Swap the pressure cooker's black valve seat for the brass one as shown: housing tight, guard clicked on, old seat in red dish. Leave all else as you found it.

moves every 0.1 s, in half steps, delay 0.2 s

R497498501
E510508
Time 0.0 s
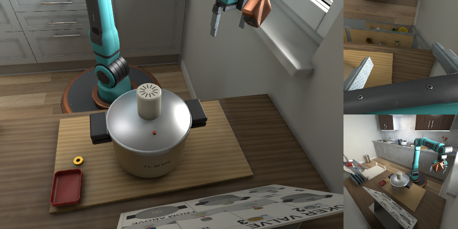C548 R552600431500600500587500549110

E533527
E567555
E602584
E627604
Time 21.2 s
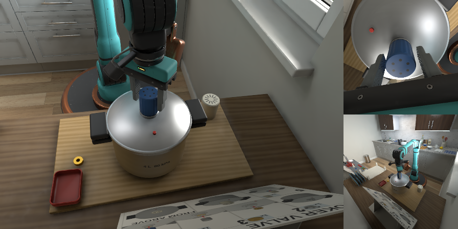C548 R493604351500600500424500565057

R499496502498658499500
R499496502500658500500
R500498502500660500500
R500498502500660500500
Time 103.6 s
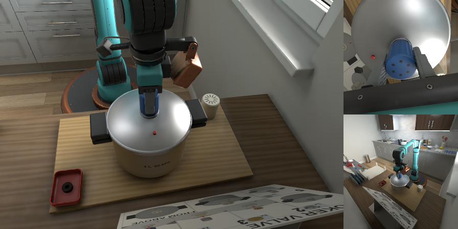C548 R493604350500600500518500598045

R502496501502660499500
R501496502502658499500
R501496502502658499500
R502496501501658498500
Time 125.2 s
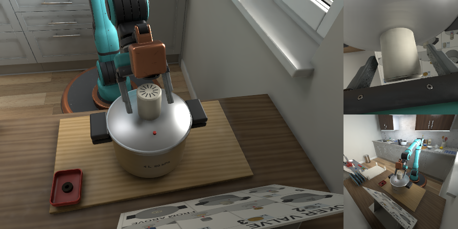C548 R494604348525572435593500536091

R469414580
R465404589
R467410584
R473426569
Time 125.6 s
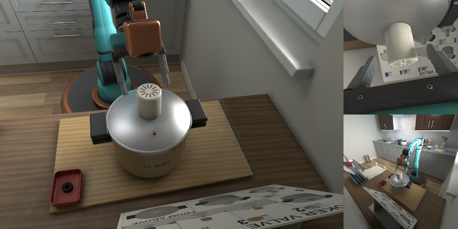C548 R489591360525572435593500536091

R482450547
R490472526
hold
hold
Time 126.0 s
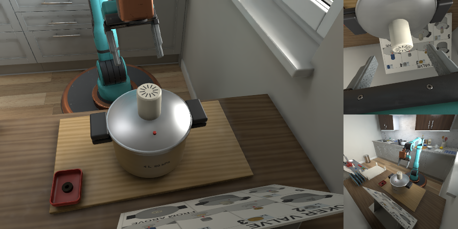C548 R487584367525572435593500536091

hold
hold
hold
hold
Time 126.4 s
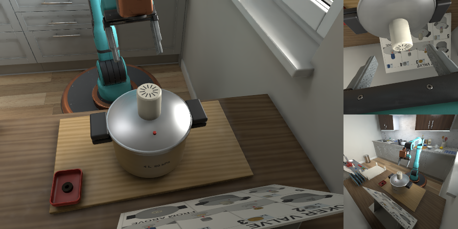C548 R486583367525572435593500536091

hold
hold
hold
hold
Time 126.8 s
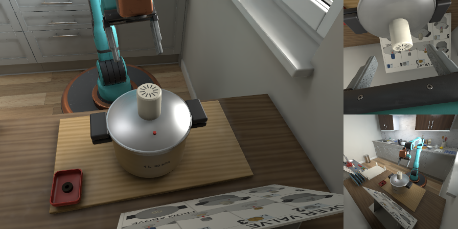C548 R486583367525572435593500536091

hold
hold
hold
hold
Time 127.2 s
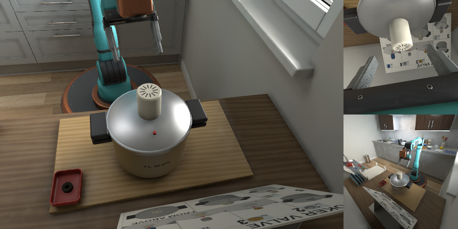C548 R486583367525572435593500536091

done
